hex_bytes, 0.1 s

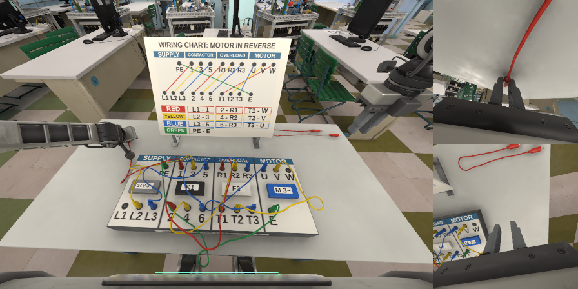R 400 282 295, 0 100 0, 100 0 0, 21. L -397 475 430, -29 76 58, -89 0 -45, 12. Base. Head 0 50. Camera 497, 0 77 64, 100 0 0

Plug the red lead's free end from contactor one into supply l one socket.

800800800800800800CE27C97FC73C8308A07B8F11800800800800800
